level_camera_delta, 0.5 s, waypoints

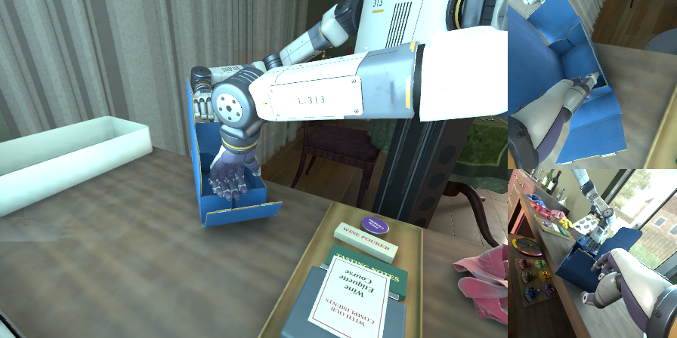R -114 263 756, 15 85 -50, 23 -52 -82, 31, tips 14 15 124, 15 78 126, 6 44 74, -10 40 66, -21 39 59. L -6 302 425, 18 95 -26, 39 -32 -86, 0, tips 65 -96 80, 23 -80 105, 5 -84 112, -13 -77 106, -31 -69 91. Camera 1099, 1 47 88, 100 -2 0

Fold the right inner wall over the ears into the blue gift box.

R515502438483500495507t500496500i500507499m500500499r500500500l499500500 L502509497497499497500t500500500i500499502m500500500r499497501l500500500
